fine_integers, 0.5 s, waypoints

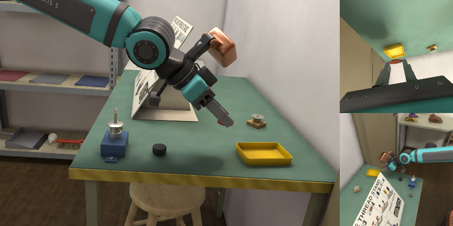R 936 14 97, 74 9 -67, -13 99 0, 33. Camera 832 -602 335, -2 93 -36, 100 5 7
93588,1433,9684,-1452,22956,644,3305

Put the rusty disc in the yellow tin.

103390,2114,7631,-2117,22779,971,20
